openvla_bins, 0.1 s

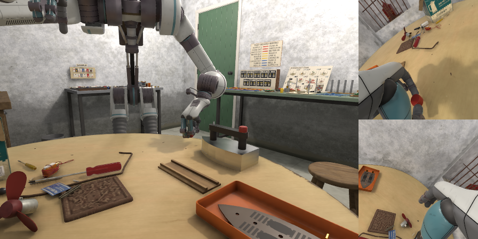R -310 -246 523, 0 98 21, 25 20 -95, 119, tips 21 -14 152, 30 130 154, 6 130 155. L 49 76 889, 0 98 21, 52 -18 84, 9, tips 24 -36 133, 27 -77 135, 9 -54 83. Base. Camera 291, 0 -98 -21

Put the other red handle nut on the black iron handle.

128 128 128 128 128 128 255 128 128 128 128 128 128 128 128 128 129 111 124 129 125 127 0 128 128 128 128 128 128 128 128 127 128 128 128
